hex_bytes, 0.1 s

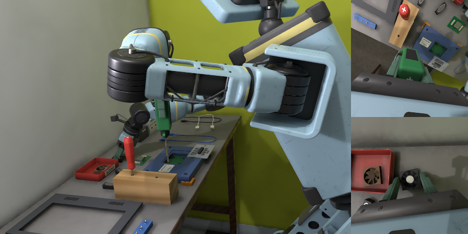R -280 501 1249, -54 84 8, 12 -1 99, 54. L -60 261 985, 0 100 -1, 10 1 100, 42. Base. Camera 520, -2 27 96, 100 9 0

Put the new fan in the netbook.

800800800800800800E9B800800800800800800B5E800800800
